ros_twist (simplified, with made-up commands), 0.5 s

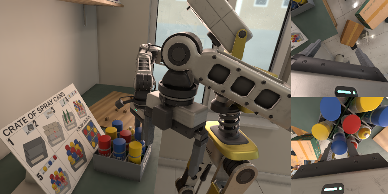R 399 75 147, 0 0 -100, 36 -93 0, 43. L 386 395 308, 0 0 -100, -57 82 0, 110. Base. Camera 496 709 566, -15 -91 -38, -99 14 6

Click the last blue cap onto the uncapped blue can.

right_twist: {linear: {x: 0.000, y: 0.000, z: -0.060}, angular: {x: 0.00, y: 0.00, z: 0.00}}
right_gripper: {position: 0.033}
left_twist: {linear: {x: 0.000, y: 0.000, z: 0.000}, angular: {x: 0.00, y: 0.00, z: 0.00}}
left_gripper: {position: 0.110}
cmd_vel: {linear: {x: 0.000, y: 0.000}, angular: {z: 0.000}}
